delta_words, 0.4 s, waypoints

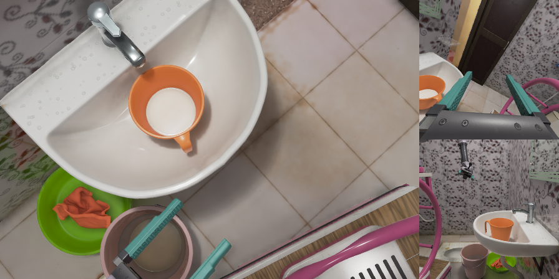R -15 568 -38, 66 14 74, 72 -39 -58, 80. Camera 1547, 0 99 14, 100 0 0

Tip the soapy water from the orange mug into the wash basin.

R left 23 down 129 away 83 tipnear 8 ccw 4 tipleft 24 close 30
